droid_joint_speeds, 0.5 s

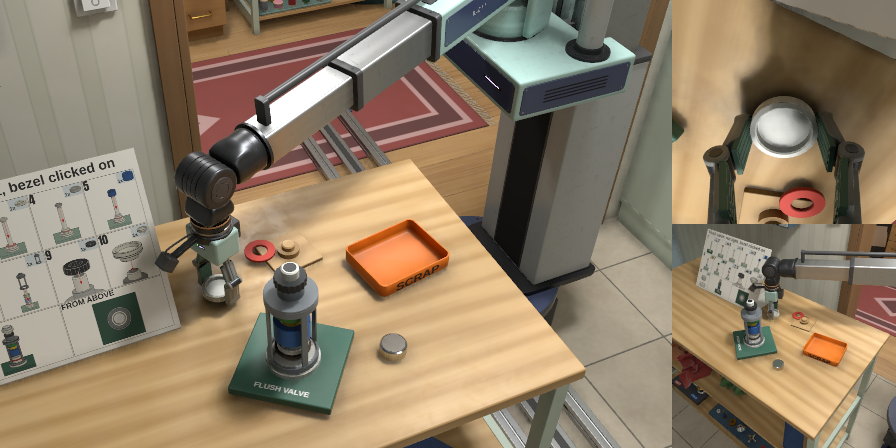R joints -25 85 189 187 0 -85 0, 806 348 21, 0 0 -100, 42 -91 0, 55. Torso joints 625. Camera 1029 1316 1021, -31 -68 -66, -91 41 1

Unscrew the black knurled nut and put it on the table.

[0.00, 0.00, 0.000, 0.000, 0.00, 0.00, 0.00, 0.24, 0.000]
